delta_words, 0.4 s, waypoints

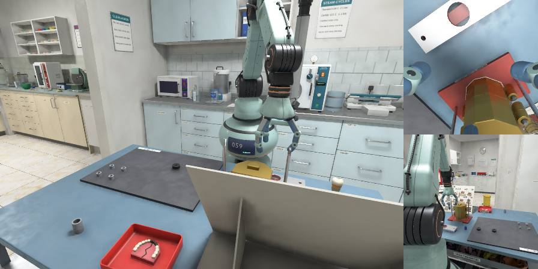R 218 236 590, -1 100 0, 6 0 -100, 89, tips 0 -53 146, 46 26 147, -46 27 146. Base. Camera 1262, 0 32 95, 100 0 0

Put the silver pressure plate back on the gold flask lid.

R right 40 down 90 away 47 cw 28 tipright 1 open 1t500499500i500500500m500500500 B500500500
